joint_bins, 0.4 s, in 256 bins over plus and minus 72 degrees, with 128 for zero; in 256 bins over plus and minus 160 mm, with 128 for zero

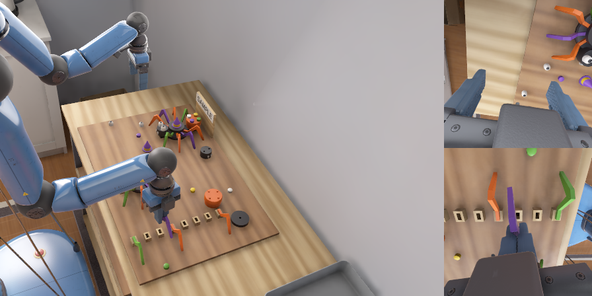R joints 11 1 110 0 -110 69, 427 -284 99, 0 0 -100, -99 -17 0, 6. L joints 10 25 89 0 -114 -10, 565 302 166, 0 0 -100, 0 -100 0, 94. Torso joints 700. Camera 117 -1018 1119, 40 62 -67, 88 -45 12

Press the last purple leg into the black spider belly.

109 127 134 128 124 65 0 128 128 128 128 128 128 255 128
